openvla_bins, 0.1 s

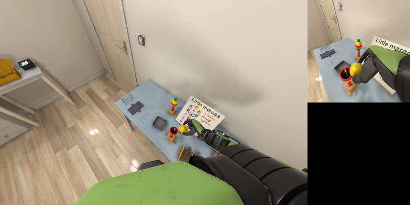R 194 164 649, -53 39 75, 20 -80 56, 31, tips 15 15 124, 15 76 125, 6 45 63, -10 43 55. Base. Head -12 55. Camera 863, 0 -57 -82

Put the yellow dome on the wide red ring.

124 128 128 128 135 138 41 128 128 128 128 128 128 128 128 128 128 128 128 128 128 128 128 128
